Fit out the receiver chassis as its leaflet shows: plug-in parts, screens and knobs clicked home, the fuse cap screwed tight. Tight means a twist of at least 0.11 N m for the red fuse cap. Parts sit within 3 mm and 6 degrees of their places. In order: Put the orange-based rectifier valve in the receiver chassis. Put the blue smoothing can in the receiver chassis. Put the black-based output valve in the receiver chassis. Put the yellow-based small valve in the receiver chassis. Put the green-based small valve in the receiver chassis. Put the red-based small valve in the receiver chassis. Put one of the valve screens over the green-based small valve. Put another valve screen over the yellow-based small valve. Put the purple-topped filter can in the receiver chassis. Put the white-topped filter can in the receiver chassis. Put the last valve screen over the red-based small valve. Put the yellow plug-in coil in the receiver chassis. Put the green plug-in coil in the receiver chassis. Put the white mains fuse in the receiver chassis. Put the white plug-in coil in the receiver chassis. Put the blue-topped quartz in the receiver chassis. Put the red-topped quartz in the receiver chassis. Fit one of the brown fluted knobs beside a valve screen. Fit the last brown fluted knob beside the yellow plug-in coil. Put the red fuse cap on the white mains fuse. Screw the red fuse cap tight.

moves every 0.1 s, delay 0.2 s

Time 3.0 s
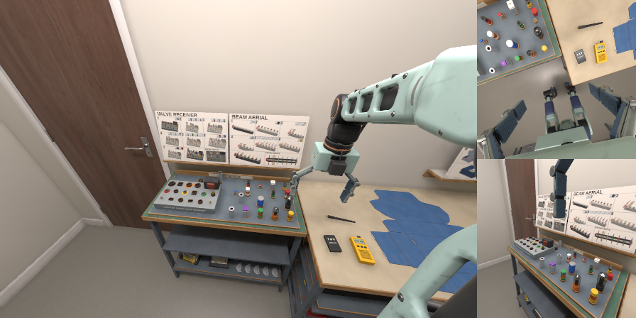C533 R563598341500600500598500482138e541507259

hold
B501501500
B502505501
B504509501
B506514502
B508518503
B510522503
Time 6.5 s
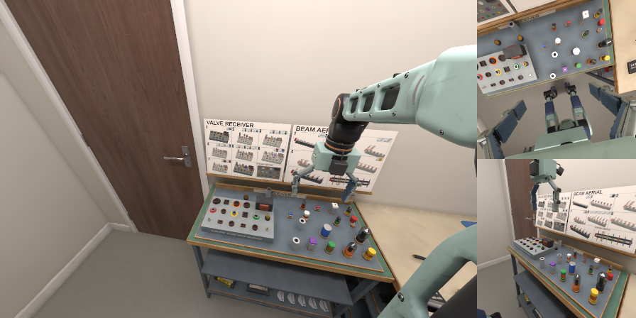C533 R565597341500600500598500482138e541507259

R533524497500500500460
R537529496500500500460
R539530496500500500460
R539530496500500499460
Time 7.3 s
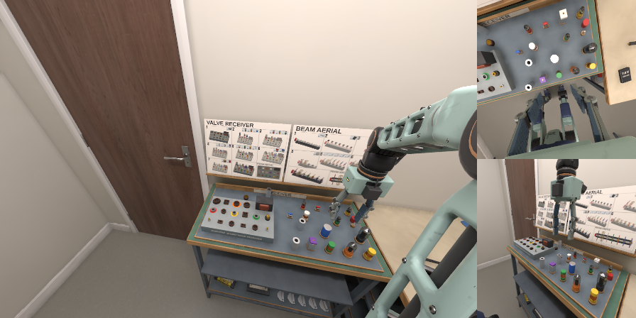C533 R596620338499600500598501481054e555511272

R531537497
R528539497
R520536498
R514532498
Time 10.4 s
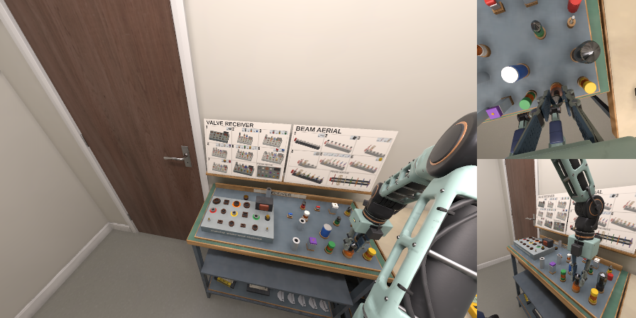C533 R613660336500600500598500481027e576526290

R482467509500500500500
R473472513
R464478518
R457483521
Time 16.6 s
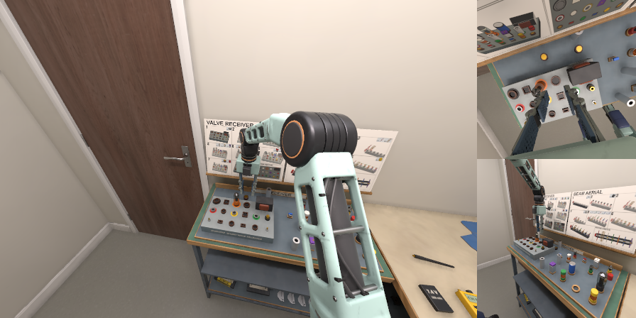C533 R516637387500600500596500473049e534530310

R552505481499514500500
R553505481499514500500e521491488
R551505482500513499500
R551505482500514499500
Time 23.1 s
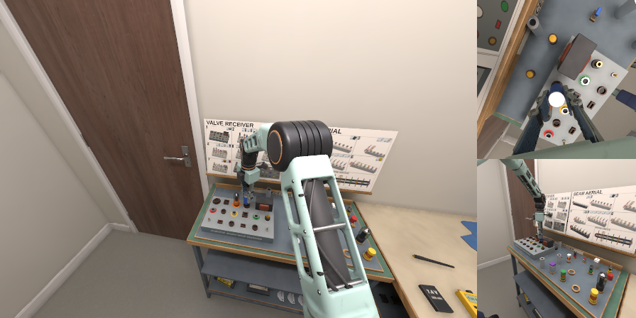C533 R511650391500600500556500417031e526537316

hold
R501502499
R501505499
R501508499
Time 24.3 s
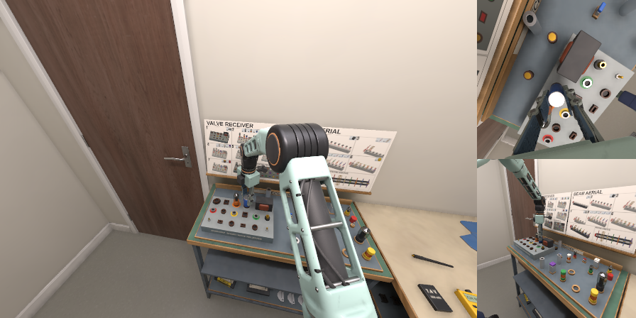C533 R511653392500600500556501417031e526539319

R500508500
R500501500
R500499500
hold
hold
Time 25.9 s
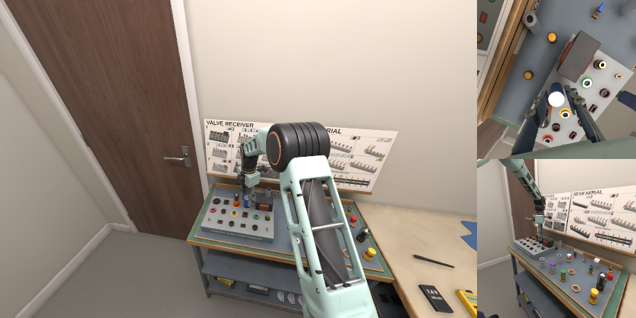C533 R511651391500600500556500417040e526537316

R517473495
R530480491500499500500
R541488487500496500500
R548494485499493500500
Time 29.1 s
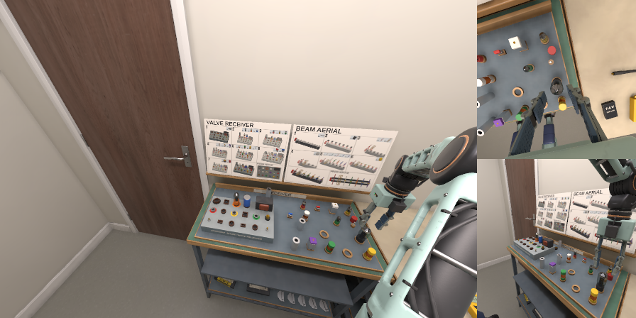C533 R635645350500600500598500482051e584533293

R500520500
R500528500
R500530500500500500491
R500524500
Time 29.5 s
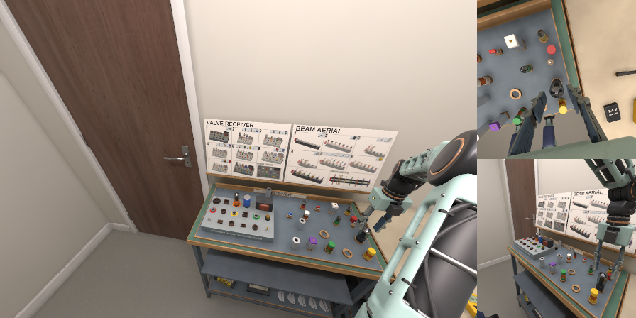C533 R635653350500600500598500482051e586536295

R500515500
R500507499
hold
hold
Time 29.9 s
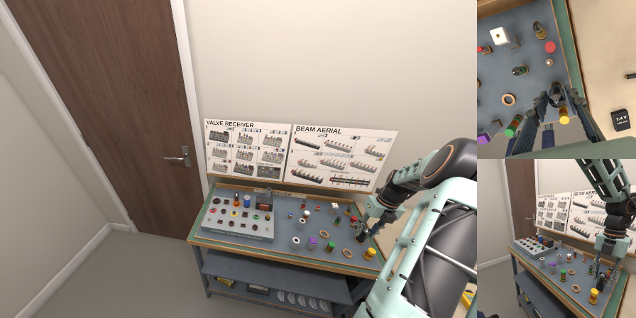C533 R635660350500600500598500482042e588539297

R500500500500500500486
hold
hold
hold
hold
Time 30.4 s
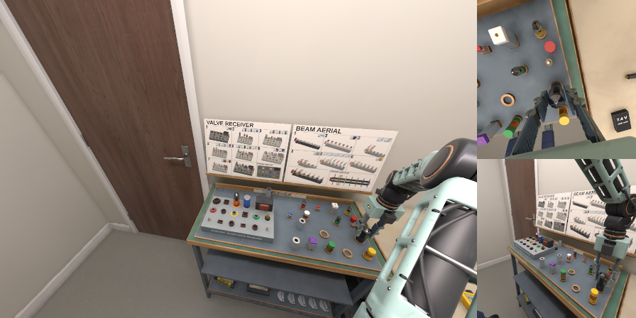C533 R635660350500600500598500482035e588539297

hold
hold
hold
R500493500
R499485501
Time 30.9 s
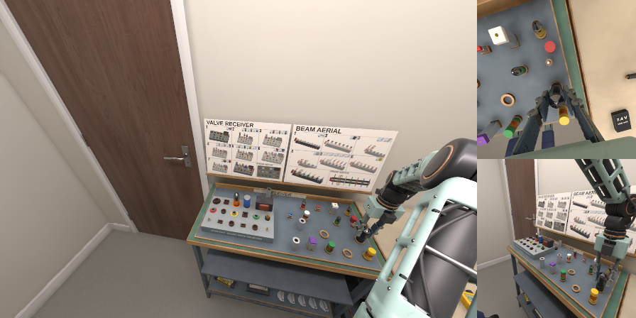C533 R635660350500600500598500482034e588539297

R493475502
R485471504
R473470508
R462473512
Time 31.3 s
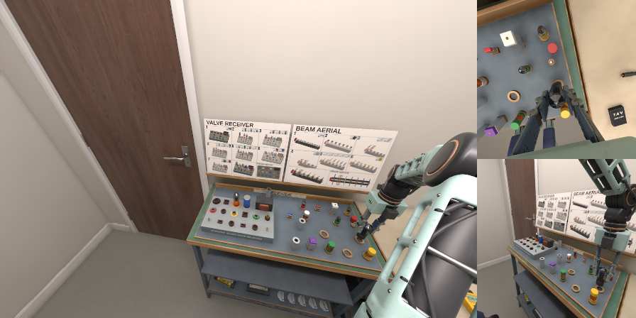C533 R632651351500600500598500481034e584534295

R454479514
R450483514
R448487515
R448490515
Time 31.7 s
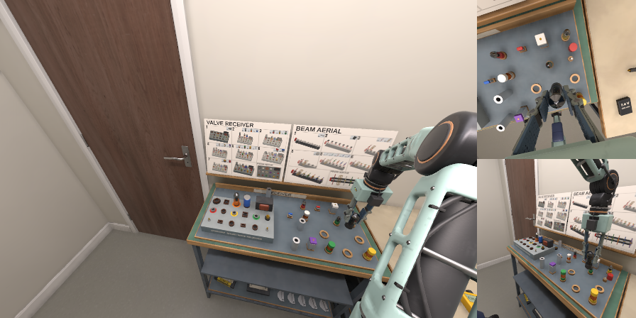C533 R613641357500600500598500481034e573526293

R447491516
R448492515
R447492516
R447492515
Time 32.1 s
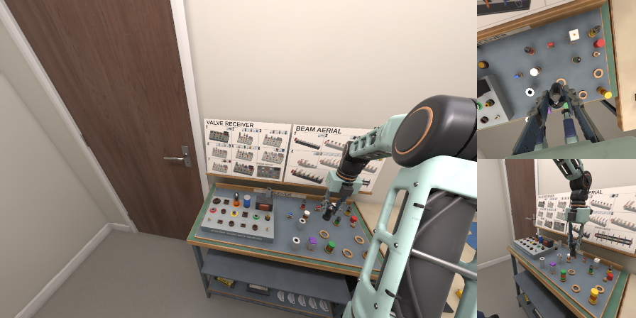C533 R593637363500600500598500481034e565523294

R447492515
R448493515
R447492516e486500506
R447492516
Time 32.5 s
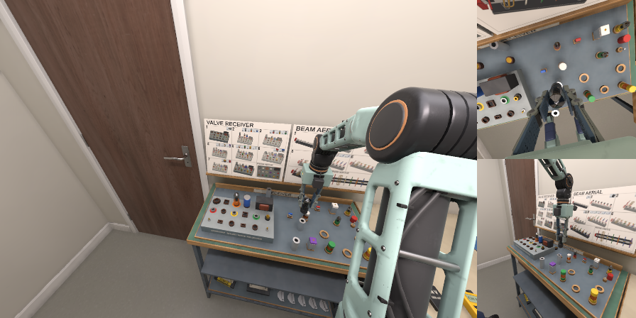C533 R567634370500600500598500481034e553521295

R447492515
R447492516
R447492515
R448493515
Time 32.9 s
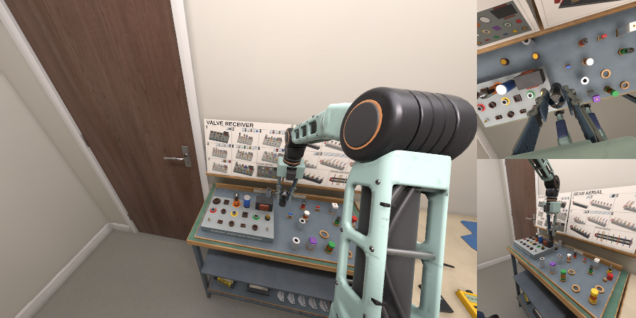C533 R544630377500600500598500482034e546522299

R447492515
R446492516
R448492516
R448493515
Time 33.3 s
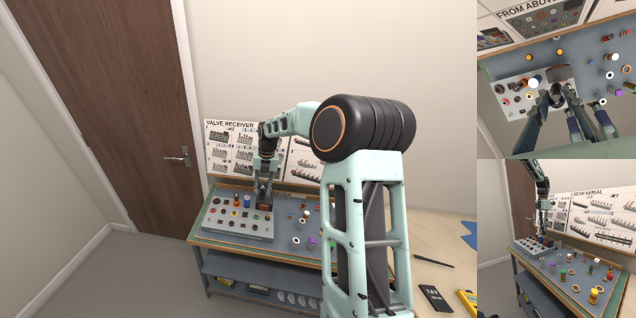C533 R521627384500600500598500482034e538525304

R447493515
R447494515
R447496515
R447499515
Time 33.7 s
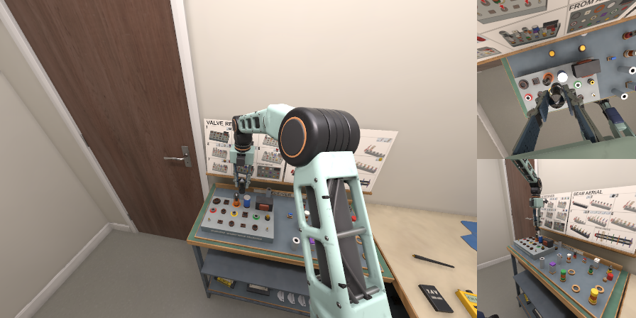C533 R498624390500600500598500482034e527532311

R450505515
R453512514
R466524510
R479533506
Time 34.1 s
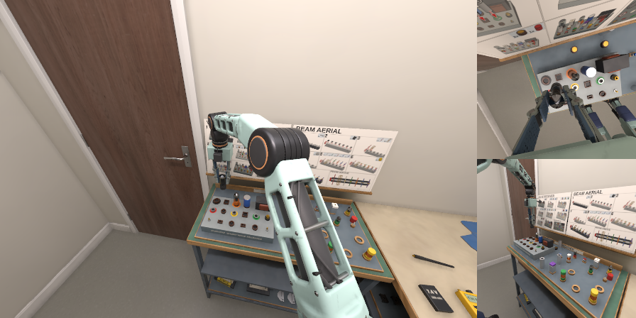C533 R479625396500600500598500482034e518541317

R491537503
R497537501
R501529500
R501518500
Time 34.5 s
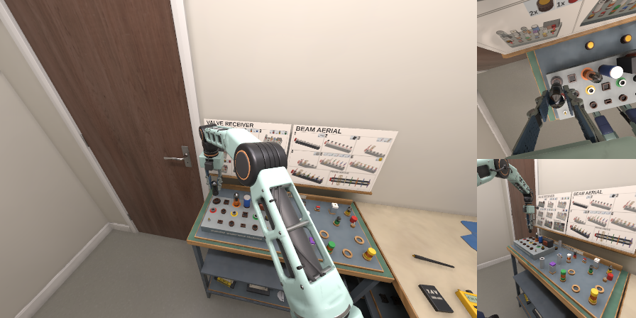C533 R470641398500600500598500482034e511552323

R501507500
hold
hold
hold
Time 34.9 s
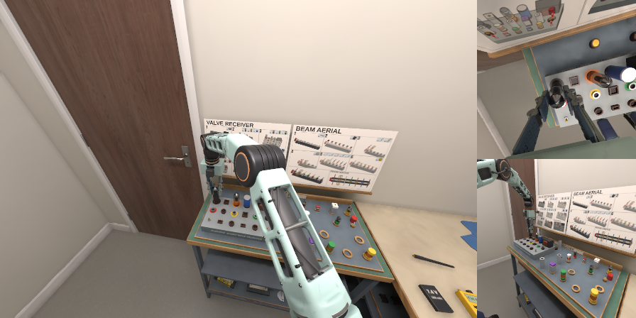C533 R471646398499600500598501482034e511553324

R500502500
R500505500
R500507500
R500508500
R500509500
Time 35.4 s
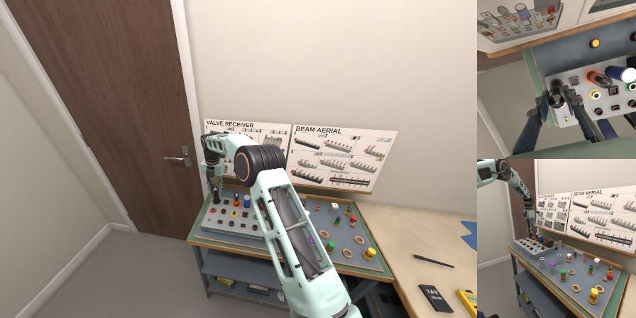C533 R471647398500600500598500482034e511554324

R500511500
R500514500
R500515500
R500513500
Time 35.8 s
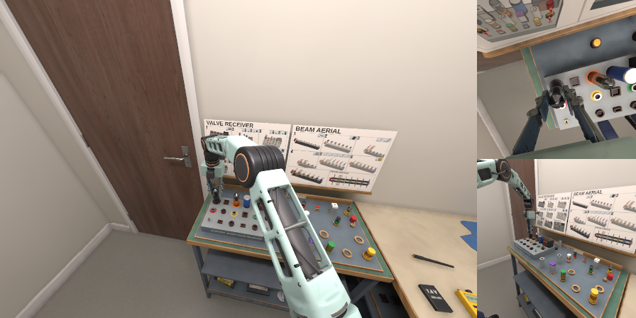C533 R471649399499600500598501482034e510555325

hold
hold
R500506500
R500500500
R500499500
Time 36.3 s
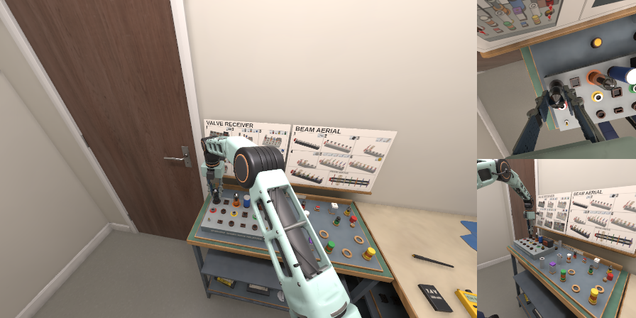C533 R471649399499600501598501482034e510555325

hold
hold
R500499500500500499510
R500500500500500499509
hold
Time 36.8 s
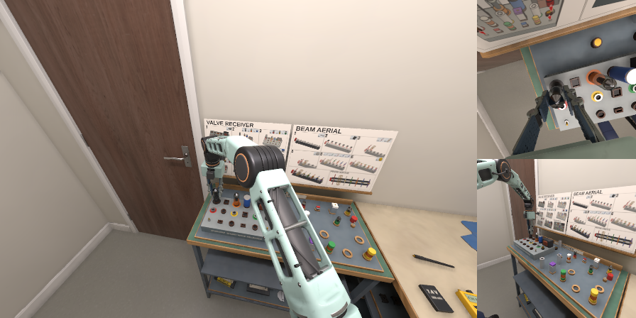C533 R471649398500600500598501482034e510554324

hold
hold
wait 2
R500492500
R500482500
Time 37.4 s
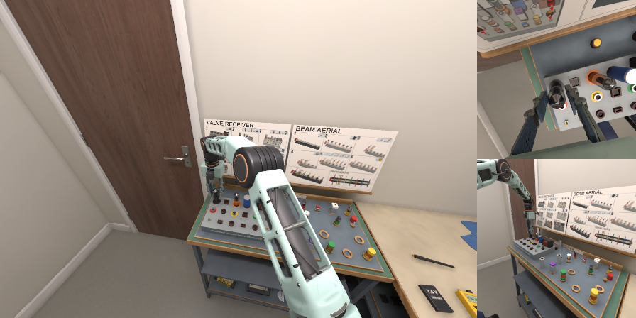C533 R471649398500600500598500482043e510555324

R500469500
R502464500
R512467499
R525477498
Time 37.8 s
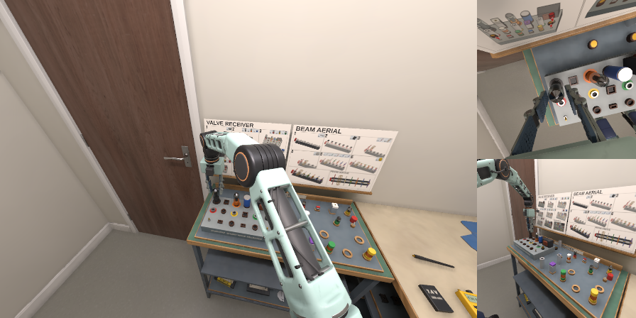C533 R471640398500600501598500482043e511551322

R539487498e527479493
R549495497500500500500e532478492
R554502496501500500500
R555504496502500500500
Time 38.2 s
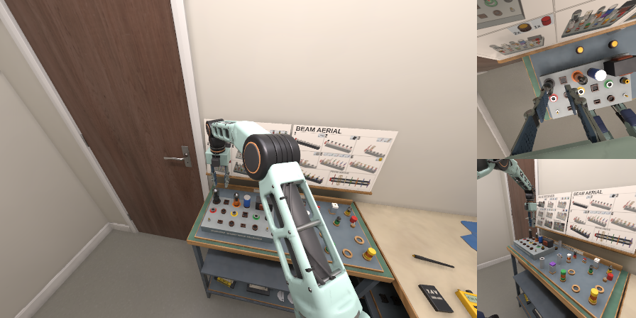C533 R484631398500600501598500482043e521542319

R556505496502500500500
R557506496502500499493
R557506496502500499500
R556505496503500499500
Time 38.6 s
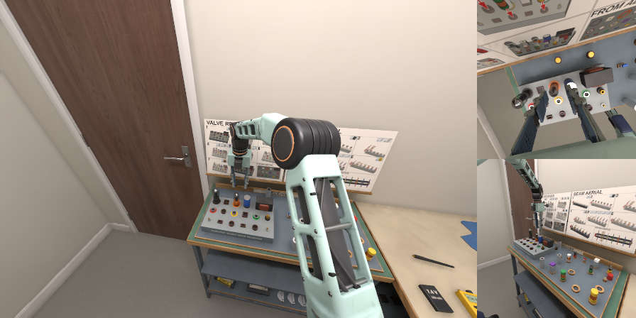C533 R507633396500600504598501482043e533534314

R555505496503500499500
R555506496502500499500
R555506496502500499500
R556506496503500499500
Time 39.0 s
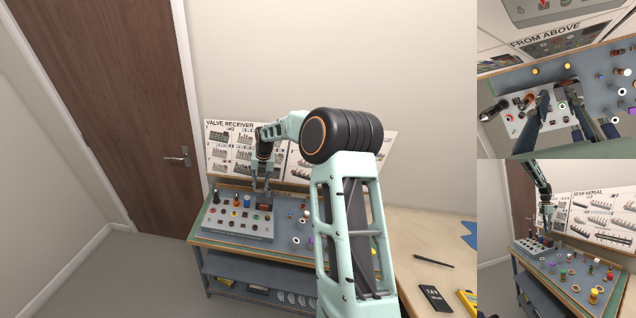C533 R532635394501600508598500482036e543529309

R555505496503500499500
R555505496502501499500
R555506496502501499500
R555507496503500500500
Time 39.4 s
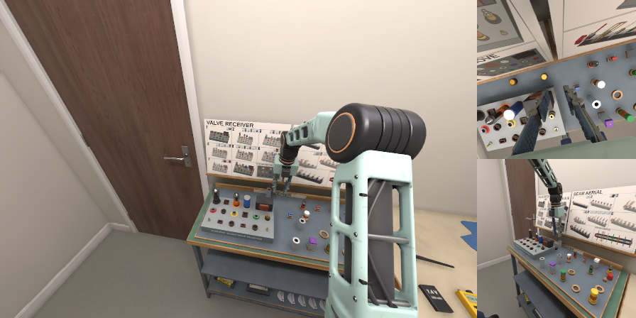C533 R556638392502599512598500482036e553528306

R554506496503500500500
R556505496503500499500
R556505496503500499500
R555506495503500499500
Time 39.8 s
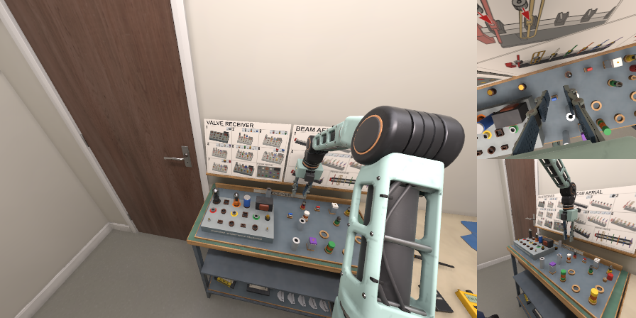C533 R577640390502599515598501481036e561529305

R556506496503500499500
R556506496503500499500
R556506496502500499500
R555506496502500499500
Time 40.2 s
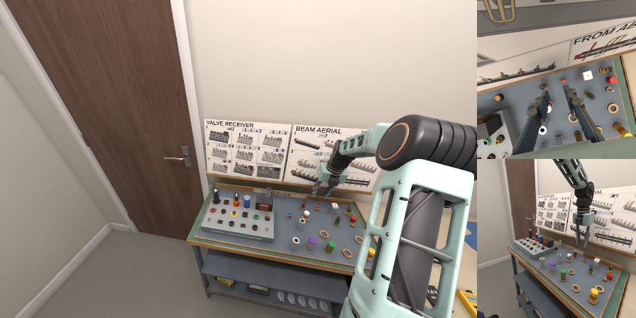C533 R601643389503598520598501482036e572533303

R555508496502500499500
R553510496502500499500
R545515497
R535518497
